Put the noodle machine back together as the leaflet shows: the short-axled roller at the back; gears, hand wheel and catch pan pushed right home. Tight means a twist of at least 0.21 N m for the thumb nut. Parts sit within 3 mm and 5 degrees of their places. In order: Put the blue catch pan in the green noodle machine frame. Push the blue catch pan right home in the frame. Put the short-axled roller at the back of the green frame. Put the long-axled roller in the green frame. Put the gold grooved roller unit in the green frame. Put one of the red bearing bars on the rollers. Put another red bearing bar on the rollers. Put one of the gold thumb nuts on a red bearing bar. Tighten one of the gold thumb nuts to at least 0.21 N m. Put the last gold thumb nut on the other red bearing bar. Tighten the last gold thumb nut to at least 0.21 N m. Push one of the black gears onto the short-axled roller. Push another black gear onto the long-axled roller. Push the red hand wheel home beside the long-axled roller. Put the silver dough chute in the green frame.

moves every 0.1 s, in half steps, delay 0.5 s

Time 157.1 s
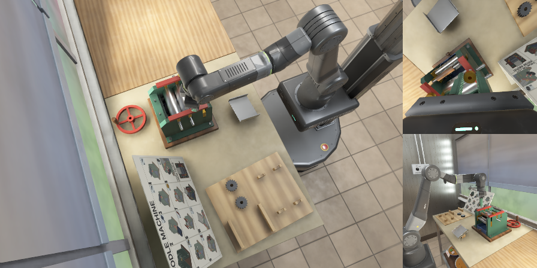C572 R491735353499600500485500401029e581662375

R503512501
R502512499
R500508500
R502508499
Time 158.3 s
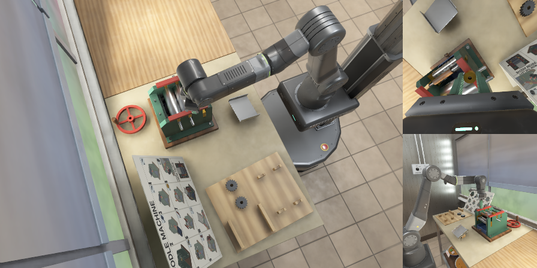C572 R491740353500600500485500401028e579663374

R502498499498592501500
R502498499498610501500
R502498499500612500500
R502498499500612500500
R502500499498612501500
R502500499498612501500
R502500499500612500500
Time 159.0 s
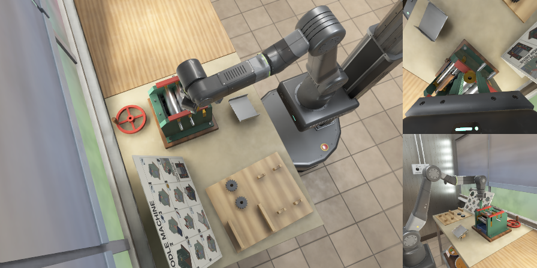C572 R491740353500600500454500411028e580663374

R502500499500612500500
R502500499498612501500
R502500499498610501500
R502500499497610499500
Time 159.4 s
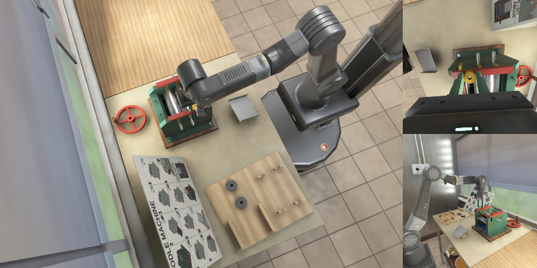C572 R491740353500600500403500475028e580663374

R502500499497612499500
R504500498500612500500
R504500498500612500500
R504498498498612501500
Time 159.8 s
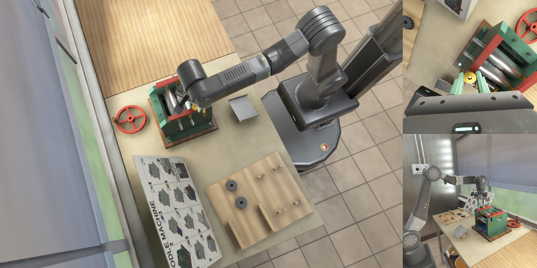C572 R491740353499600500416500555028e580663374

R504498498498612501500
R504500498497612499500
R504500498497612499500
R502500499498612501500
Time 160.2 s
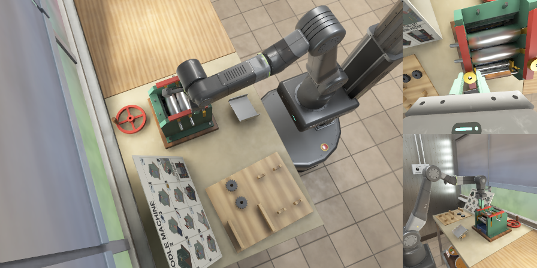C572 R491740353500600500484500599028e579663374

R502500499498612501500
R502500499498610501500
R502500499500610500500
R502500499500612500500
